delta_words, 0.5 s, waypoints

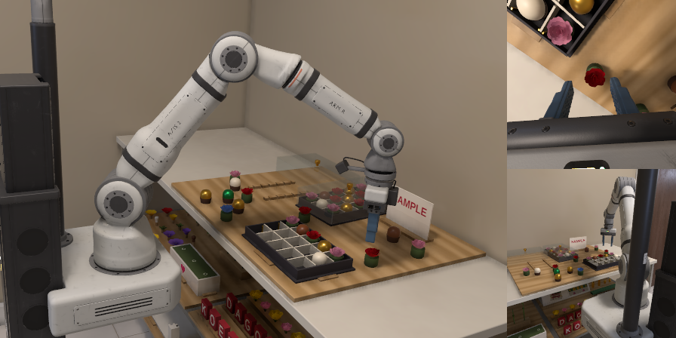R 307 525 1185, 0 100 0, 30 0 95, 50. Base. Camera 1404, 2 31 95, 100 -6 0

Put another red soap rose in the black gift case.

R right 10 down 10 away 4 tipaway 0 B500500500
